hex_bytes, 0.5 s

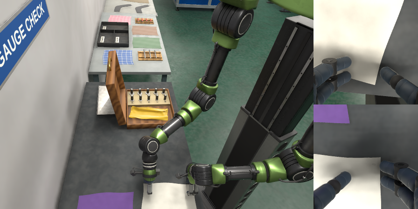R 32 993 530, 0 100 0, -12 0 99, 40, tips 0 -29 145, 12 27 147, -12 28 147. L 232 993 535, 0 100 -1, -13 0 99, 39, tips 0 29 146, 12 -28 147, -12 -28 147. Base. Camera 1015, 5 66 75, 100 -7 0

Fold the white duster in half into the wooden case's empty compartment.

80B7FF83B800800800AF78008008008008008008008008008057FD846800800800AFF800800800800800800800800800800800800
